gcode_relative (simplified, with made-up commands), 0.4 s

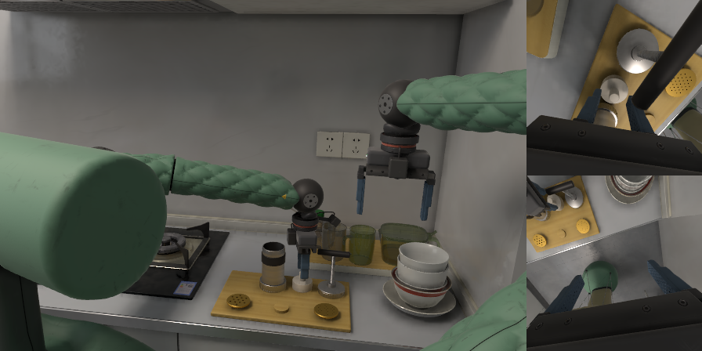R 616 -356 331, 0 0 -100, 0 -100 0, 110. L 820 -162 69, 0 0 -100, -96 -28 0, 44. Camera -200 -283 618, 94 22 -27, 23 -97 2

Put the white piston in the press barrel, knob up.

T1 G91 G1 X-0.4 Y0.1 Z0.3
T2 G91 G1 X-0.3 Y-0.5 Z-3.4 A0.1 B-0.4 C0.0 S4.2
